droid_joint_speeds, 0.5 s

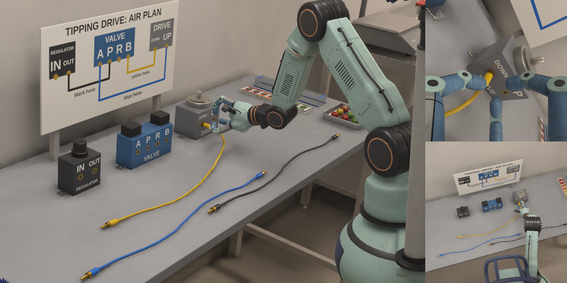R joints 43 40 116 -24 -53 74, 502 -398 933, 84 -38 -38, -18 -87 46, 29, tips 0 -23 133, 19 11 132, -20 11 133. Torso joints 268. Base. Camera 75 1590 1769, 19 -89 -41, -96 -25 9

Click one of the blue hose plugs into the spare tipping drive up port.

[-0.34, -0.38, 0.34, 1.13, 0.41, -0.40, 0.79, 0.000, 0.000, 0.000, 0.000, 0.000, 0.000, 0.000, 0.000, 0.000, 0.000, 0.000, 0.000, 0.000]
